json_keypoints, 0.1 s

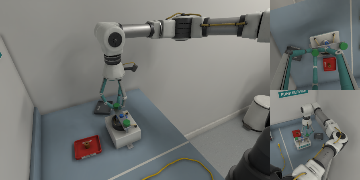R 582 31 119, 0 0 -100, -13 99 0, 22, tips 0 -17 198, 16 9 199, -15 10 199. Base. Camera 296 476 550, 34 -76 -56, -91 -41 0
{"arm": {"points": [581.7, 31.1, 238.7, 585.0, 10.3, 118.7, 579.6, 52.1, 118.7], "thumb": [0.0, -16.9, 198.2], "index": [15.6, 8.6, 199.2], "middle": [-14.7, 9.6, 199.3]}, "base": [0.0, 0.0, 0.000]}

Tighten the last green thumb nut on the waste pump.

{"arm": {"points": [581.4, 30.9, 239.7, 577.3, 17.9, 119.7, 586.4, 43.8, 119.7], "thumb": [0.0, -8.8, 196.2], "index": [1.1, 2.2, 194.7], "middle": [-0.2, 1.6, 193.8]}, "base": [-0.1, -0.1, 0.000]}
